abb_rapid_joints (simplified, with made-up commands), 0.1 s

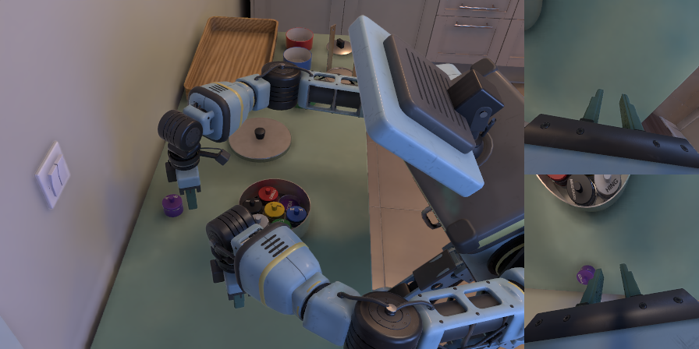R joints 122 32 -81 71 89 -99 39, 625 -234 132, -1 1 -100, 1 100 1, 30. L joints 134 12 -102 76 105 -84 62, 569 37 120, 0 0 -100, 0 100 0, 30. Torso joints 354. Base. Camera 641 610 1049, -15 -69 -71, -98 22 -1
T_ROB_R: MoveAbsJ [121.8,31.9,-81.4,70.8,88.5,-98.8,39.4], v10, fine, tool0;
T_ROB_R: g_MoveTo 30.3;
T_ROB_L: MoveAbsJ [133.7,12.2,-102.2,75.9,104.8,-84.0,61.7], v10, fine, tool0;
T_ROB_L: g_MoveTo 30.3;
Set_torso [353.6];
Set_base [0.0,0.0,0.0];

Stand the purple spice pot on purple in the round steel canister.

T_ROB_R: MoveAbsJ [120.9,32.1,-81.3,61.8,86.5,-97.7,30.0], v400, fine, tool0;
Set_base [-0.2,-0.1,0.0];
